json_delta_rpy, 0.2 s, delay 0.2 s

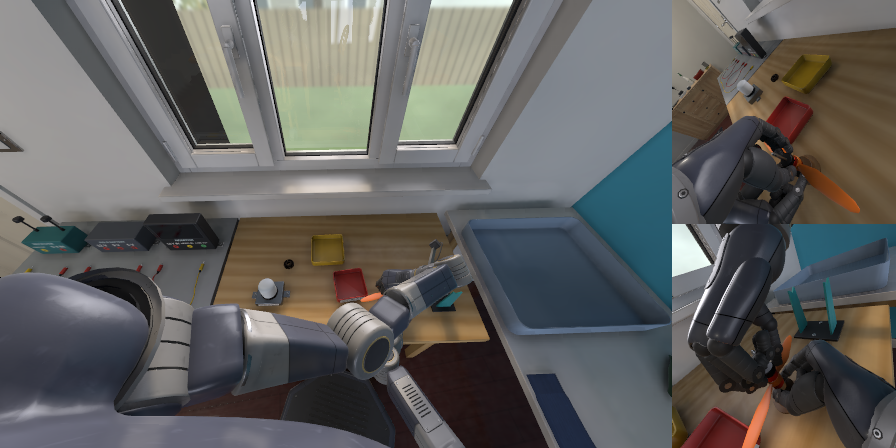R 434 -75 41, 72 45 -53, 53 -85 0, 4, tips 14 33 124, 16 59 125, 7 45 63, -10 43 56, -22 42 51. L 439 -71 86, 0 0 -100, 0 -100 0, 17, tips 15 -30 125, 24 -62 126, 6 -62 126, -10 -40 66, -22 -39 59. Base. Camera 106 19 786, 61 17 -78, 27 -96 0

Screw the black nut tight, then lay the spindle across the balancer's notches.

{"right": {"grip": 0.00}, "left": {"rotation": {"roll": 0.0, "pitch": -0.4, "yaw": -11.9}, "grip": 0.00, "thumb": {"thumb_x": 1.0, "thumb_y": -11.1, "thumb_z": -3.0}, "index": {"index_x": -0.6, "index_y": 1.8, "index_z": -1.5}, "middle": {"middle_x": 0.0, "middle_y": 5.5, "middle_z": -1.9}, "ring": {"ring_x": 0.0, "ring_y": -0.6, "ring_z": -2.5}, "little": {"little_x": 0.7, "little_y": -0.1, "little_z": -1.5}}}
